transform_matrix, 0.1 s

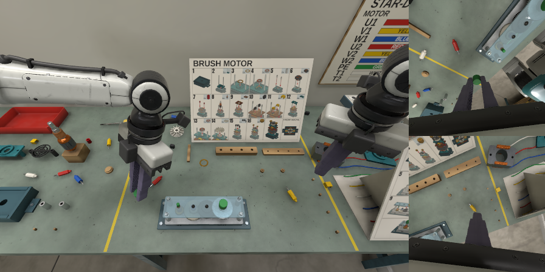R 378 -290 152, 0 0 -100, -50 -87 0, 0. L 338 163 117, -27 27 -92, -71 -71 0, 21. Base. Head 0 48. Camera 149 0 530, 67 0 -74, 0 -100 0
right matrix: 0.866 -0.500 -0.001 0.378 -0.500 -0.866 -0.003 -0.290 0.001 0.003 -1.000 0.152; gripper: 0.000
left matrix: 0.655 -0.706 -0.269 0.338 -0.651 -0.708 0.273 0.163 -0.383 -0.003 -0.924 0.117; gripper: 0.021
base: 0.000 0.000 0.000
head: 0.000 0.839

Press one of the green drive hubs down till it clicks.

right matrix: 0.866 -0.500 0.000 0.378 -0.500 -0.866 -0.002 -0.290 0.001 0.002 -1.000 0.153
left matrix: 0.656 -0.705 -0.268 0.330 -0.654 -0.709 0.264 0.103 -0.377 0.002 -0.926 0.117; gripper: 0.000
